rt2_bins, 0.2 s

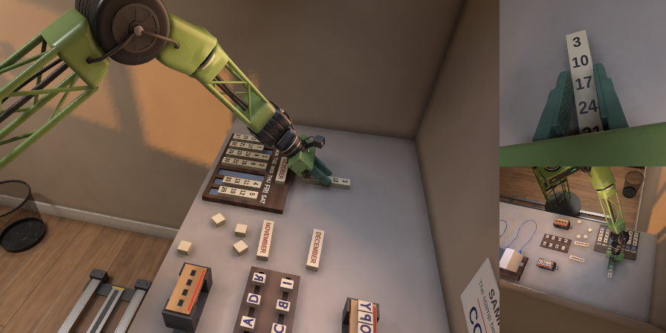R 1116 -131 17, 51 -55 -65, -74 -68 0, 25. Base. Camera 490 -624 702, 44 63 -64, 82 -57 0

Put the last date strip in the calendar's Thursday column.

0 127 129 143 128 128 128 219 128 128 128
